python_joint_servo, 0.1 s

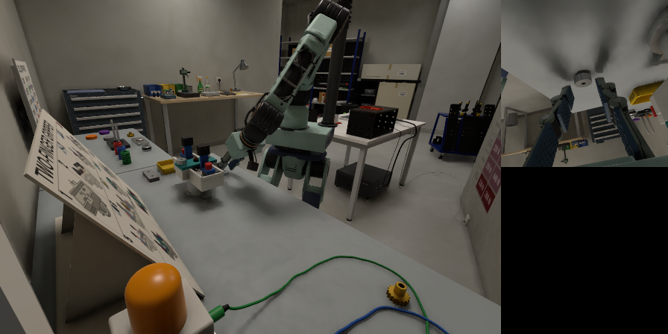R joints -37 48 -36 104 -14 60 129, 433 -99 38, -30 -64 -71, 91 -42 0, 38. Torso joints 330. Base. Camera 1062 319 349, -82 -42 -38, -46 89 1
arm.servo_j([-0.638, 0.830, -0.626, 1.809, -0.251, 1.052, 2.259])
arm.gripper.move(0.038)
torso.move(0.330)
base.move(0.000, 0.000, 0.000)

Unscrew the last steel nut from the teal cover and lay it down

arm.servo_j([-0.629, 0.729, -0.653, 1.811, -0.228, 1.104, 2.243])
